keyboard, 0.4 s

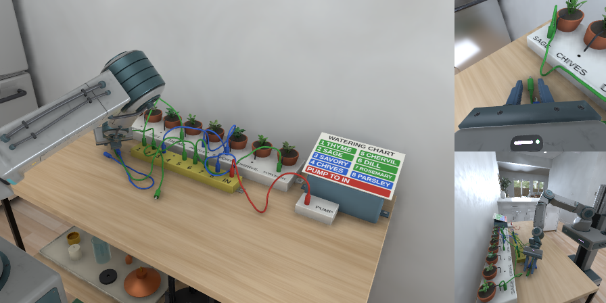R -362 600 1065, -31 65 69, 91 0 41, 32. Base. Camera 625, 2 51 86, 100 -4 0

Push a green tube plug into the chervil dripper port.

> a1 f9 w2
